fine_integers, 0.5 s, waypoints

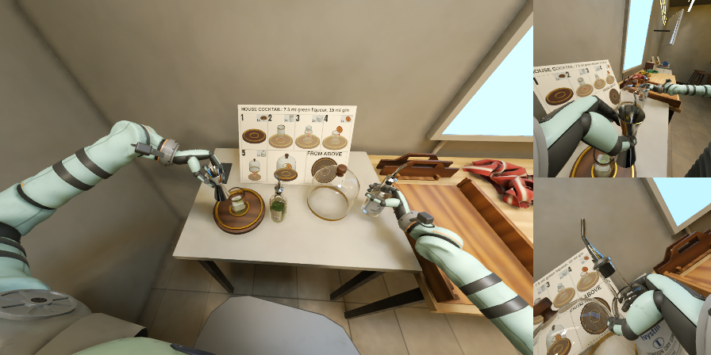R 527 -221 111, 39 91 -15, 92 -40 -1, 20, tips 12 20 102, 17 55 102, 2 50 103. L 380 211 226, -43 -64 -64, -83 56 -1, 7, tips 13 -26 104, 13 -52 105, 6 -38 53. Base. Head 13 43. Camera 120 18 565, 65 16 -74, 22 -98 -2
52731,-22135,11073,-16391,-10737,-13973,2015,1249,1959,10235,1670,5488,10215,224,4981,10294,38004,21148,22570,10891,-20454,5191,651,1332,-2569,10403,1289,-5186,10523,551,-3773,5289,0,0,0,2183,7509

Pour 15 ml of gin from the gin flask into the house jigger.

47752,-19762,20637,-15613,-12659,-12719,504,1658,5250,8947,1674,3830,9731,384,3782,9758,46001,20594,22440,11966,-20010,5761,0,1464,-3875,9999,1496,-3912,10100,547,-3723,5355,-4,-1,-1,2170,7503
